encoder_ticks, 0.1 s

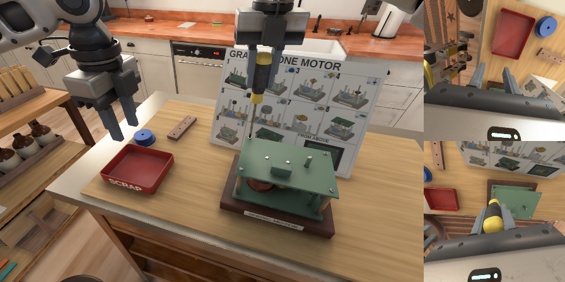R joints 110 -9 -90 42 -74 102 -145, 509 53 287, 0 0 -100, 31 -95 0, 29. L joints 101 69 -81 119 103 -104 -37, 360 284 223, 0 0 -100, 100 2 0, 38. Torso joints 484. Base. Head 18 41. Camera 120 26 456, 72 24 -66, 31 -95 0
3301,1949,1021,2526,1207,3211,393,29,3197,2829,1123,3399,3220,862,1629,38,484,0,0,2048,2255,2514

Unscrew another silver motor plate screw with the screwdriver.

3303,1947,1031,2521,1201,3219,264,19,3198,2829,1123,3400,3220,862,1629,38,484,0,0,2048,2255,2514
